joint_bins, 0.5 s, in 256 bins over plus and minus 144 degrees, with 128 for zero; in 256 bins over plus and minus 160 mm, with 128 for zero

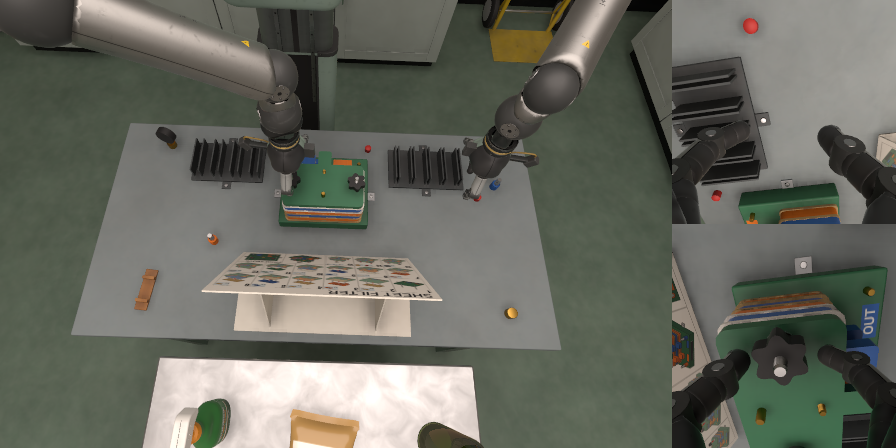R joints 104 1 -121 114 -56 0 22, 368 19 157, 0 0 -100, -100 4 0, 50, tips 0 -35 145, 23 102 129, 0 33 146, -23 103 129. L joints 97 84 -117 120 -73 -9 -69, 362 435 154, 0 0 -100, 97 -23 0, 51, tips 0 35 145, 23 -103 129, 0 -33 146, -23 -102 130. Torso joints 864. Base. Camera 777 113 906, -37 1 -93, -2 100 3

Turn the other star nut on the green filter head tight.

134 124 122 129 136 131 75 102 128 128 128 128 128 128 128 128 128 128 128 128 128 128 128 128 128 128 128 103 128 128 128 128 128 128 128 128 128 128 128 128 128 128 128 128
